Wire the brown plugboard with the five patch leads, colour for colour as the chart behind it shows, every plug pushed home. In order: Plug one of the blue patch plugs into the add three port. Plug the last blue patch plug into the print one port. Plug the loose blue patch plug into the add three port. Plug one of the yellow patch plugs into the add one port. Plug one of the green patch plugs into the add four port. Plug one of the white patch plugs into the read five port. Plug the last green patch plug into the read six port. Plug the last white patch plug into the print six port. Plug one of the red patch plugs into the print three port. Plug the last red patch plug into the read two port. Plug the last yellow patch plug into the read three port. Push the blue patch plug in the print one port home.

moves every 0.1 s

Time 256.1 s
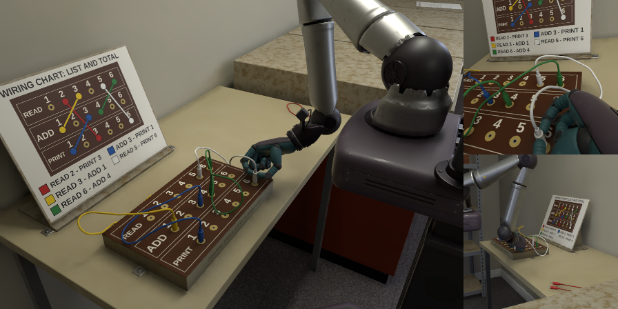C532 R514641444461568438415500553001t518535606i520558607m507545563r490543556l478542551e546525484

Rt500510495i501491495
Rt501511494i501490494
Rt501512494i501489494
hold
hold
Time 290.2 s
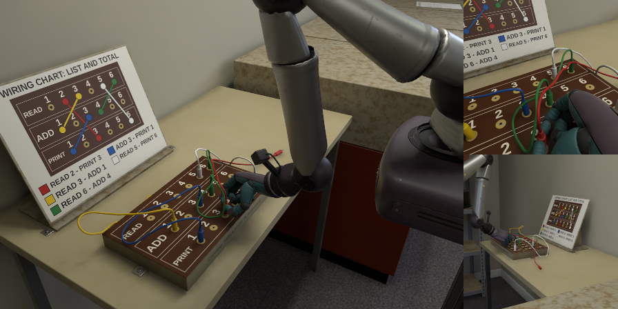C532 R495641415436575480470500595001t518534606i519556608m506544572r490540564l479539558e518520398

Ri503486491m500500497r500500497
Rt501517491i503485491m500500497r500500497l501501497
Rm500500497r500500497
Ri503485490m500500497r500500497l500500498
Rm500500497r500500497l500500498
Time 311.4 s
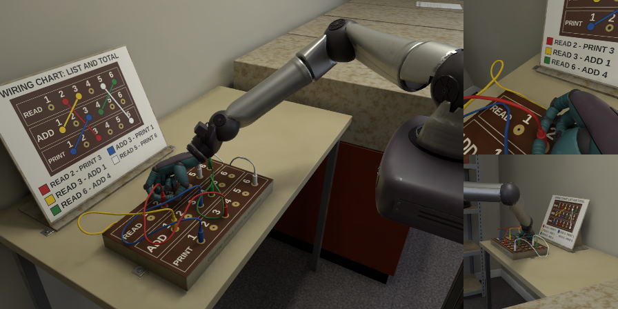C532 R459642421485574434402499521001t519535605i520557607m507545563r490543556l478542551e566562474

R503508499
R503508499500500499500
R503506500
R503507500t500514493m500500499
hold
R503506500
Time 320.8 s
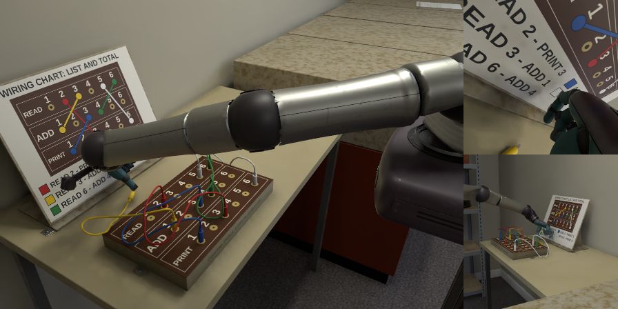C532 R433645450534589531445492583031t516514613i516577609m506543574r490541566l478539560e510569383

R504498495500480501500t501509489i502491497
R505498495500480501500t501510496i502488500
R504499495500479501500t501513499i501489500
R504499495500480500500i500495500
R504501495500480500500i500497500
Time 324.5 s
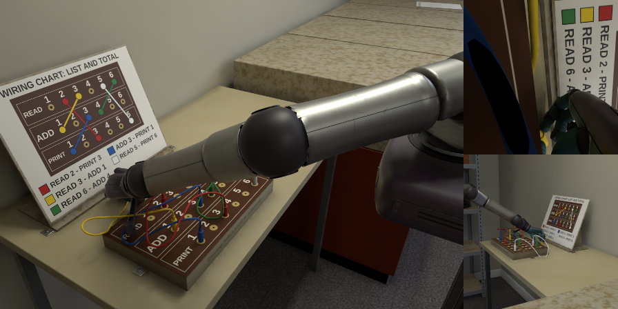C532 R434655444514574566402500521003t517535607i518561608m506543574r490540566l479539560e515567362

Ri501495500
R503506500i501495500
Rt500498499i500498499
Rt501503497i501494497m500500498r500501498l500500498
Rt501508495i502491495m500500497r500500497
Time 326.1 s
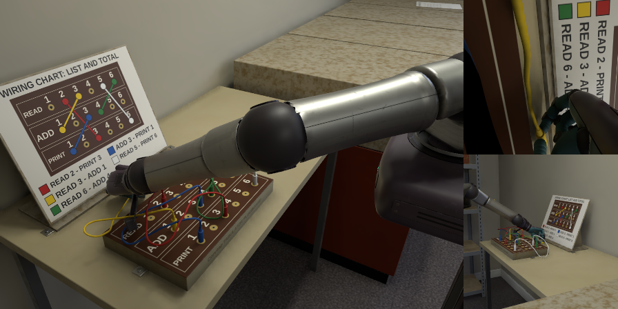C532 R435654446514574565402500522000t518536605i519559607m506544564r491541557l479541552e514565364

R505476525t500503499i500495498
R504476527499500500500m500501499r499501499
R504476527496500501500r500502499
R505474527491500502500
R508472522486501503500
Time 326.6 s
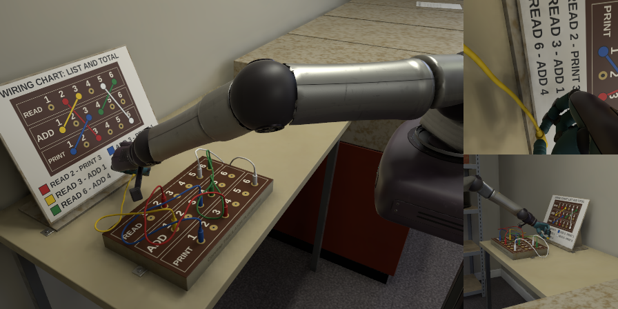C532 R437644458514577562402500521001t517535606i518558608m506545562r490543556l478542551e512551373

R510470516482500504500t501505498i501494497
R510475508484500504500t501506497i501493496
R508481503487500503500t501508497i502492496
R505490499t500507497i501493496
Rt500505498i501495497
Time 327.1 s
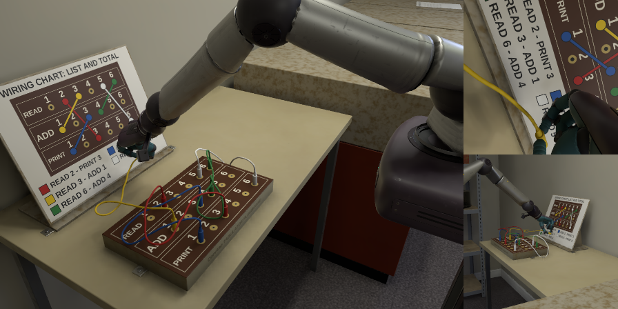C532 R440635461510589545402500522001t518536606i519558608m506545562r490543556l478542551e514529393

hold
hold
hold
hold
R504497499495499501500
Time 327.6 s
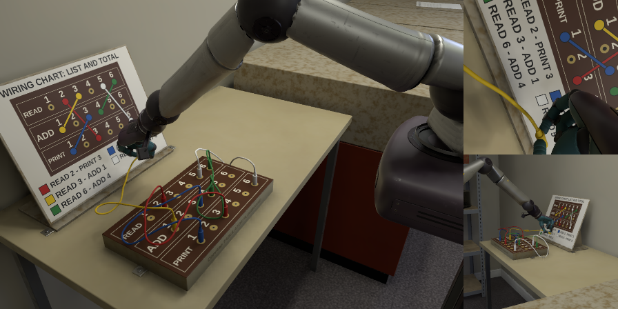C532 R440635461510589545402500522001t517536606i518558608m506545562r490543556l478542551e514528393

R507496497491497502500
R511493495485496503500
R514491492482495503500i501493497
R516488490479495504500t501507497i502492496
R517487488478494504500t501508496i502491495
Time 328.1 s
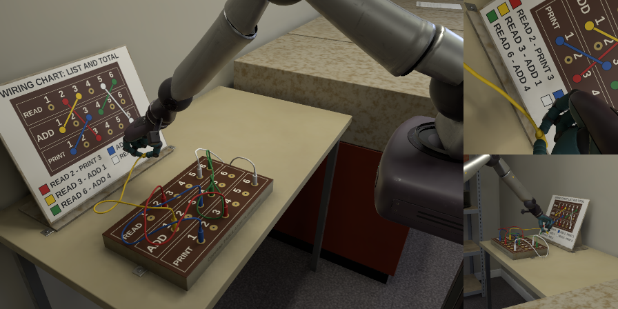C532 R444633457505596526401501517001t517535606i519558608m506545562r490543556l478542551e523517415

R517487487478494503500t501509496i502490494
R517487487478494503500t501510495i501489493
R518489487477494502500t501511495
R518490487477494502500
R518491487477494502500
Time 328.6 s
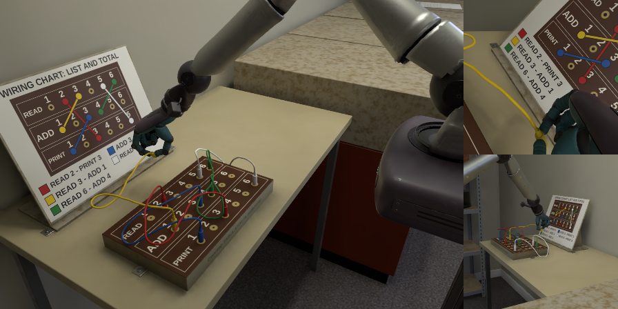C532 R451628450500600494400501507001t518536606i518558608m506545562r490543556l478542551e543517447

R518492486477494502500e539528549
R518494486477494501500e535531542
R518497485477494500500
R518499486477494500500
R518503486477494500500
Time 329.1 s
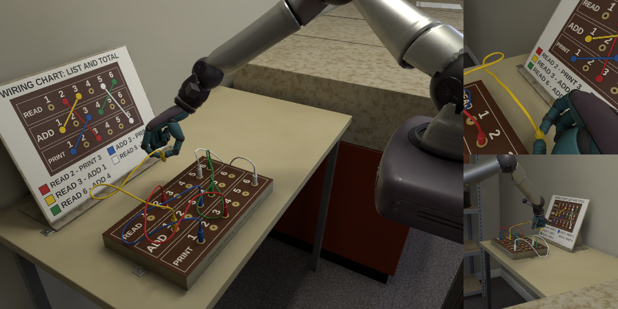C532 R458626443501593462400500498001t518536606i518558608m506545562r490543556l478542551e558529465

R517507486478495499500
R516512487478494499500
R512516490478494498500t501509495i502490494
R509519493478494498500t500505497i501493496
R505518496482496498500t500504498i501495497
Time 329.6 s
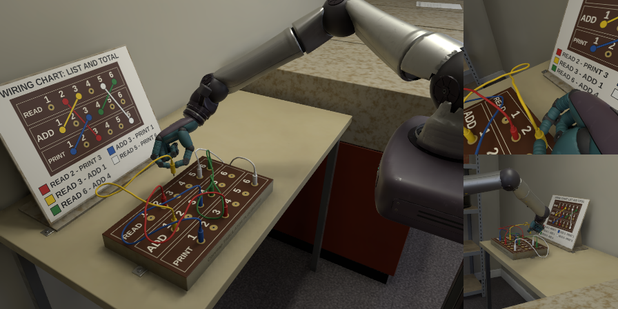C532 R464630437507575434401500490001t518535606i518558608m506545562r490543556l478542551e563548473

R503516498487497499500
R502511498
R502507499497499500500
R501503499
hold
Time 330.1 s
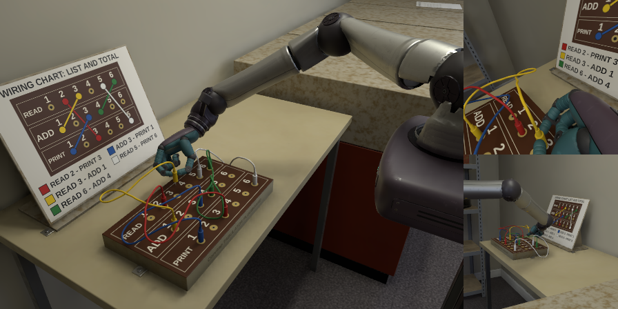C532 R465635436509567426401500487001t517535606i518558608m506545562r490543556l478542551e563558473

hold
hold
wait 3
R500500499
hold
hold
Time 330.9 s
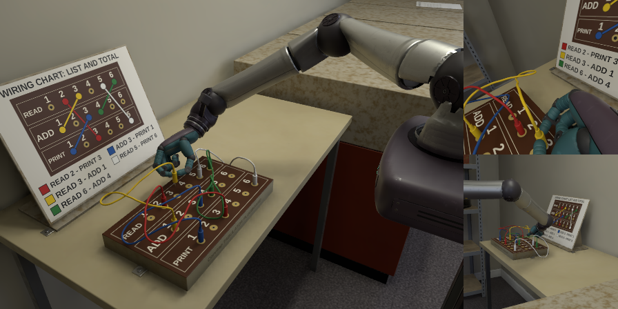C532 R465635436510567426401500487001t517535606i518558608m506545562r490543556l478542551e562558473

hold
hold
R502502497499500500500
R503504494498500501500
R504507490497500501500
R504507488497500501500
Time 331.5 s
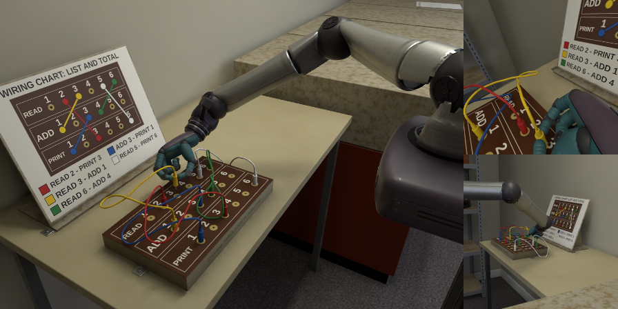C532 R465637434509565425401499487001t517535606i518558608m506545562r490543556l478542551e563560473

R503506488
R503504491
R502503495
R501503498
R501504499
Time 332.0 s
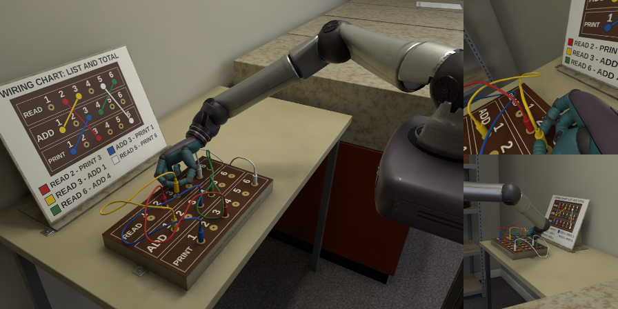C532 R466639431509564424401498487001t517535606i518558608m506545562r490543556l478542551e563562473

R501504499
R501503499
hold
Rt500505498i501494496
Rt500506498i501493496
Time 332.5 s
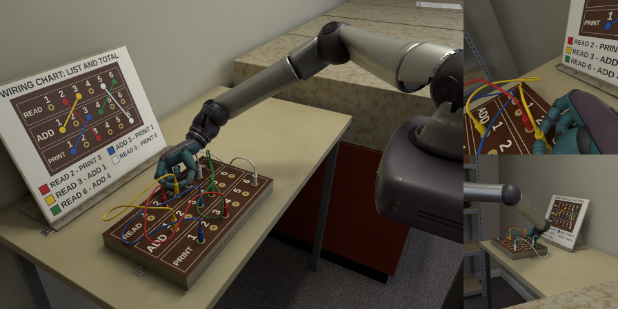C532 R466640431509564424401498487001t518535606i518558608m506545562r490543556l478542551e563563473

Rt500508497i502492495
Rt500510495i502490494
R501501500t500511495i502489494
R500502500t500511494i502489493
R501505500
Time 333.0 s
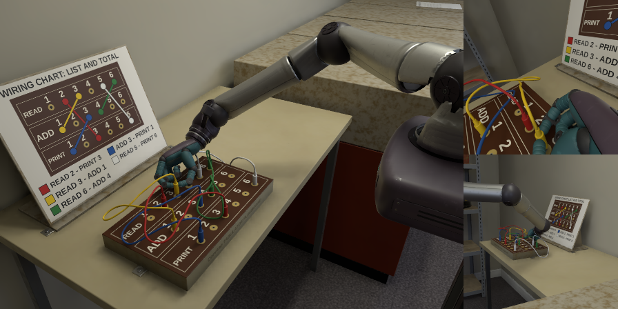C532 R466640432509564424401498487001t518535606i518558608m506545562r490543556l478542551e563563473

R501507499
R501507499
R501504499
hold
hold
hold
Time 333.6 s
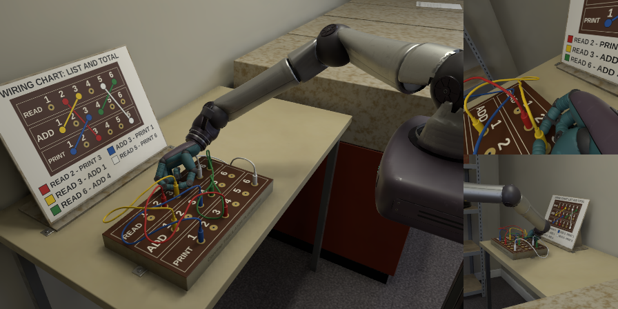C532 R466641431509564424401498487001t518535606i518558607m506545562r490543556l478542551e562564473

R501501499t500506497i501494497
R500500499t500501500i500499500
Rt500498500i500502500
R501499499501500500500t500496500i500504500
R502498499508500501500t500495501i500504500
R502496498514500501500t500497500
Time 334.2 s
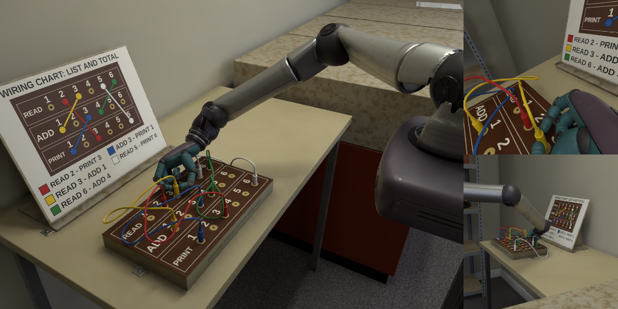C532 R465642431509566425401499487007t519531606i518561607m506545562r490543556l478542551e562563473

R502496498513500500500t499499500i499502500m500499505r500499502l500499501
Ri499502500m500498507r500498506l501498505
R501499500m500498508r500499504l500499504
Rm500500506r500497504l500499503
Rm500501504r500498504l500500502
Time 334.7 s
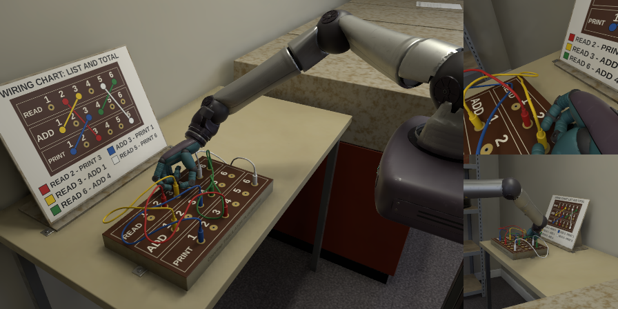C532 R466641431509574433401500487008t518530606i518564607m506543570r490541560l478540555e562556472

Rt500505500i501495500m500501503r500499505l501499505
R500500499
Rr500501502
Ri500495500
Rt500496500
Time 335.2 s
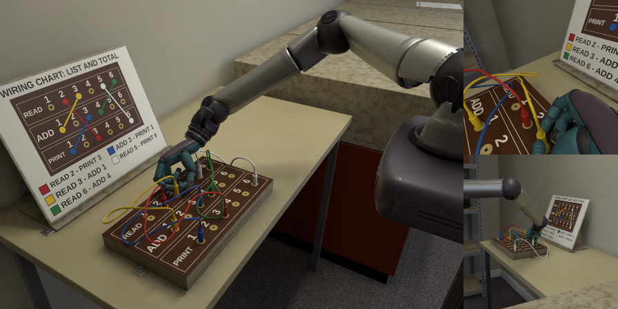C532 R466641431509574433401500487002t518534607i518559608m506543574r490540566l479539560e561556472

Rt500500499i500498499l500500499
Rt501508495i502494495m500500498r500500497l500500498
Rt501515492i502490493m500500497l501500497
Rt501515492i502488492m500500497r500500497
Rt502515492i503486492m500500497r500500497l501501497
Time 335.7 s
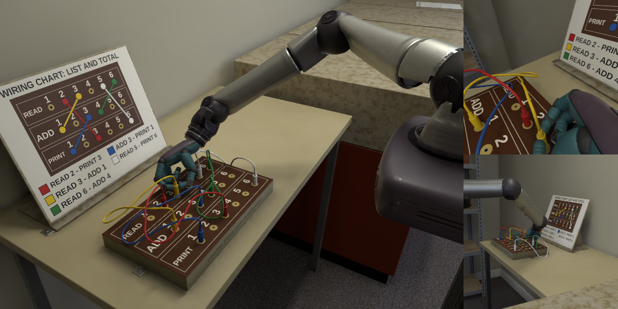C532 R466641431509574433401500487001t518535605i519557607m506544571r490540563l479539557e561556472

Ri502485492m500500497r500500497
Rm500500497r500500497l500500498
Rt502515492m500500497r500500497l500500498
R501501500
R502502499m500500497r500501497l500501498
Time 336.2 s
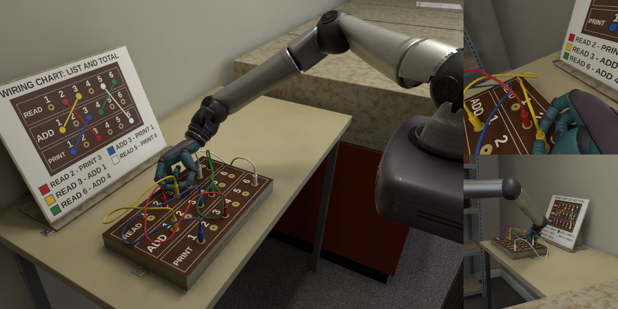C532 R466641431509574433401500487000t518535606i520557608m506544566r491540559l479540553e561556472

hold
hold
Rm500501498r499501499l500501499
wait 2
Ri502486491r500502499l500501499
hold
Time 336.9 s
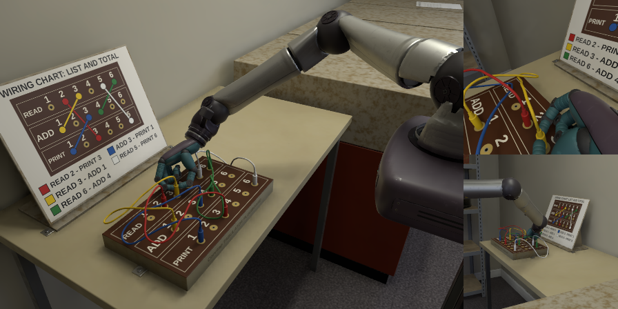C532 R466641431509574433401500487001t518535606i519557608m506545563r490542556l478542551e561556472

R502502500
R503503501
R503504501
R503505501
R503506500
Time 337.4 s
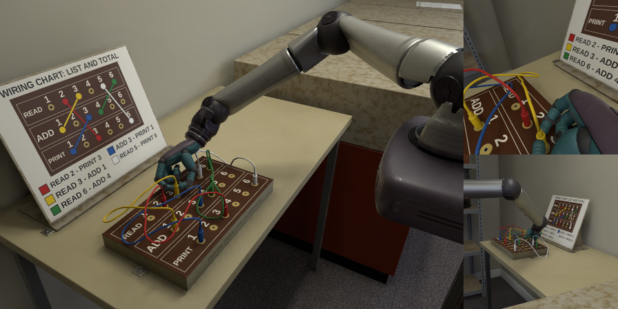C532 R466641431509574433401500487001t518535606i518557608m506545563r490543556l478542551e562557472

R503507500
R503507500
R503508500
R503507500
R503507500
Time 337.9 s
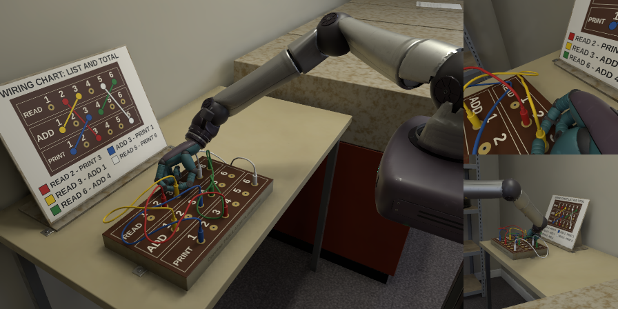C532 R466642432509574433401500487001t520535605i518558608m506545563r490543556l478542551e561558472

R503508500
R503508499
R503508499
R503508499t498514493i503484490
hold
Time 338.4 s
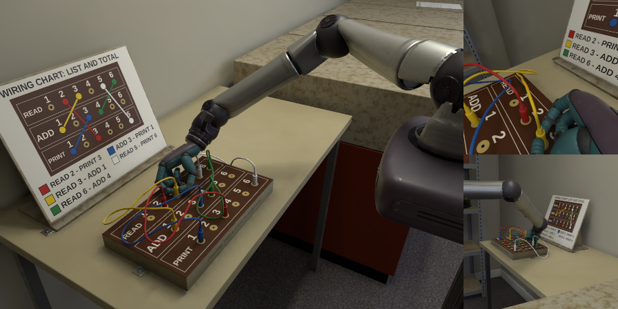C532 R466644432509574433401500487001t521535605i519558608m506545563r490543556l478542551e561559472

hold
R503503499
R502498499
R502496499500500500500
R501495499
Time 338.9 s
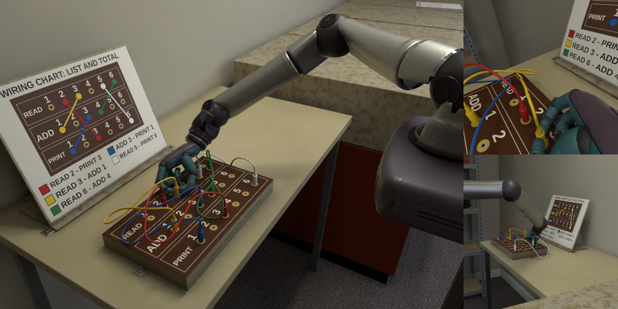C532 R466644432509574434401500487000t520536606i520558608m506545563r490543556l478542551e561558472

hold
Rt500511494i502486489
Rt500507497i501490492m500501499
Rt500504499i501492494
hold
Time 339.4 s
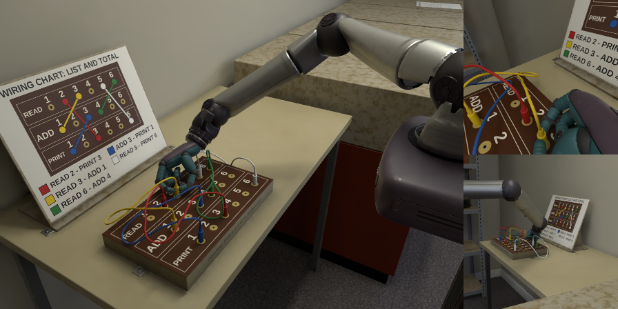C532 R466643431509574433401500487001t517535606i519557608m506546562r490543556l478542551e562558472

Rt500505498
hold
Rt500504499i501494496
R501500500t500501500i500498499
R501501500t500499500i500501500
Rt500496501i500503500
Rt500495501i500505499
R501496501t500494500i499508499m500499505r500498504l500498503
R501490503t500498499i499505499m500499506l501497505
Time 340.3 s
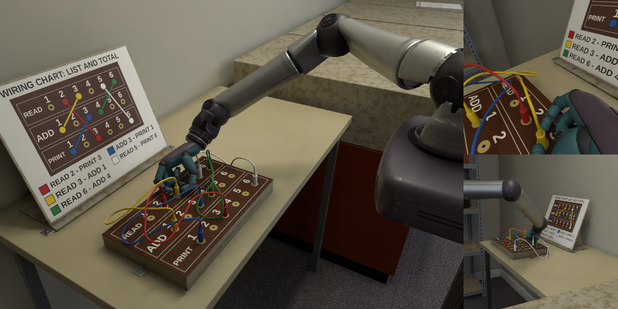C532 R466643432509574433401500487008t517530607i519562608m506546562r490543556l478542551e562558472

R500483505i499502500m500498508r500498507l500499503
R500478507m500499507r500500504l501499505
R499472508r500500504
R500467508500501500500m500500503l501499504
R500464507500505500500r500500502l500500502
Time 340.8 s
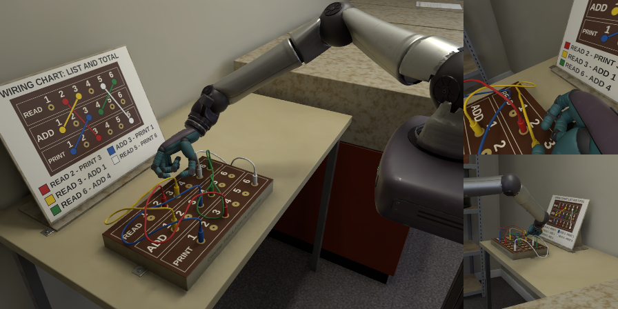C532 R465635434509574434401500487010t517529606i517565608m506543573r490541564l479539558e563551473

R502463505500510500500
R504463502500515500500r500499501
R507464498500520500500r500499501
R512468490500523500500
R516473482500524500500
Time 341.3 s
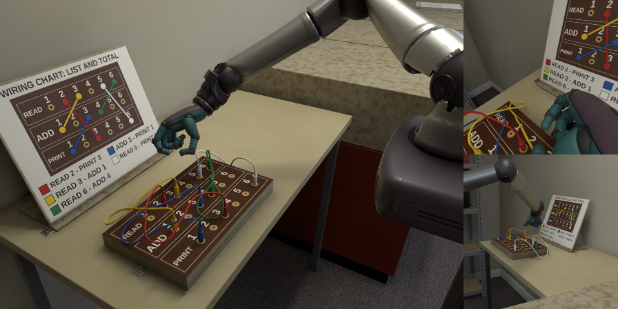C532 R467618435493574433401500510010t517529606i517565608m506543574r490540566l479539560e573535473

R521480475500524500500
R523486472500524500500
R524491470500524500500
R524493469500523500500
R524496468500523500500
